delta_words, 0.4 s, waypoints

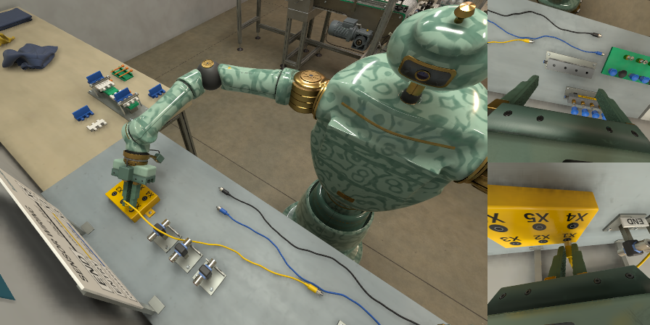R -344 612 327, -22 70 -68, 95 0 -31, 13. L 280 417 -35, 0 100 0, 79 0 -61, 110. Base. Camera 1531, -1 79 61, 100 2 0

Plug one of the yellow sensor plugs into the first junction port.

R left 1 down 18 near 2 tipaway 1 tipright 1 close 12 L left 1 down 1 near 1 tipaway 0 B500500500
